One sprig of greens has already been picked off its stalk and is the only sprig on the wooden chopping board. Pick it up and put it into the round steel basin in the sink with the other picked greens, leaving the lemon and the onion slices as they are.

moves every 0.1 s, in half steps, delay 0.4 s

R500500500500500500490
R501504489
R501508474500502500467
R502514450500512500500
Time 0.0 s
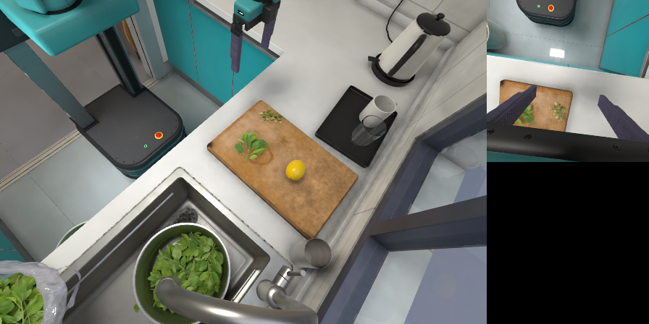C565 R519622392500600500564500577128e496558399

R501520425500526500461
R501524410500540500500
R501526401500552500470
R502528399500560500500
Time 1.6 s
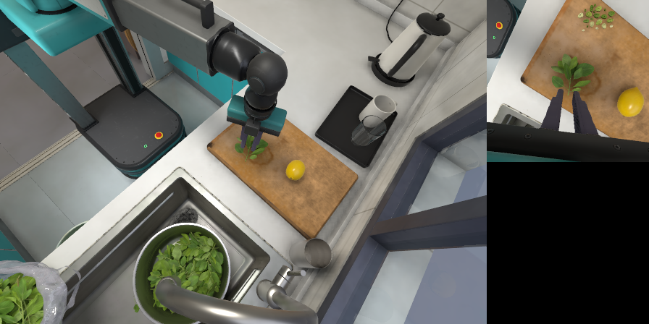C565 R520647328500600501595501470019e500577343

hold
hold
hold
R498514499
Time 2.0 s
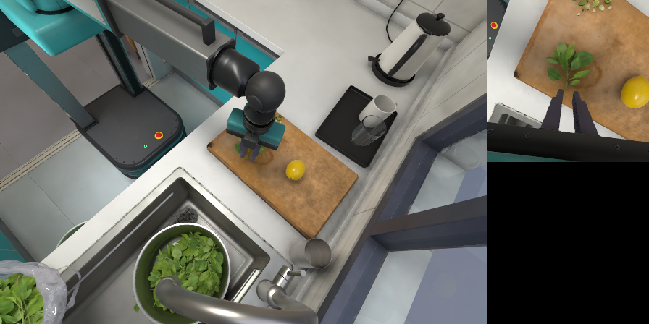C565 R520650323500600500594500466019e500581338

R495530497
R495540497
R497542501
R499532502
R500522500
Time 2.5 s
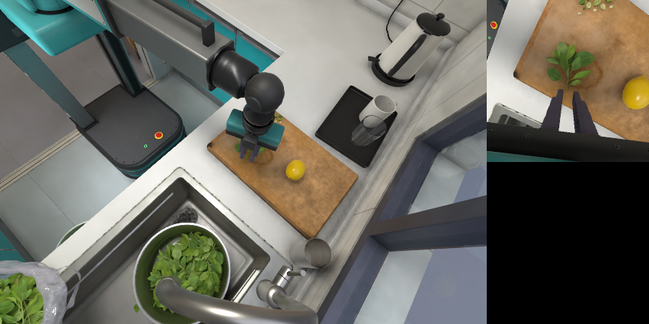C565 R520652323500600500594500467019e500582338

hold
R500504500
R500500500500498500480
hold
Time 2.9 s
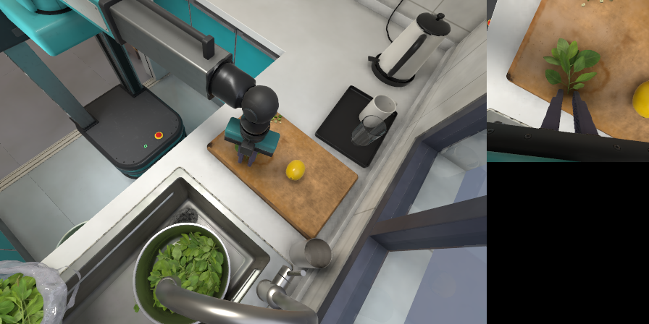C565 R519660323500600500594500467019e499589338

R500500500500500500500
hold
hold
hold
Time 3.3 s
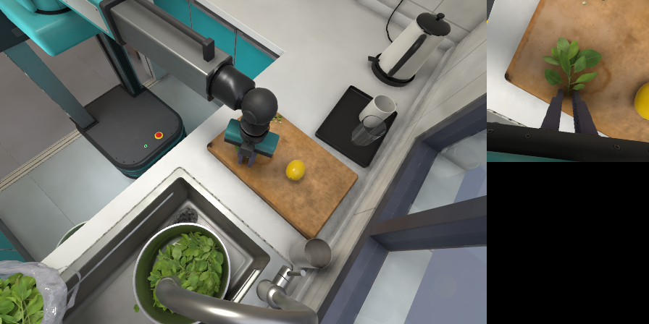C565 R519661323500600500595500467019e499591338

hold
hold
hold
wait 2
R500486500
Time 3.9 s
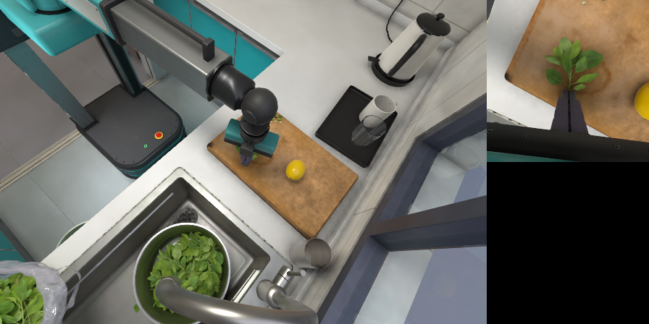C565 R519661323500600500594500467001e499591338

R499470497
R496456494
R494450490
R494456488
R494470488
R496486494
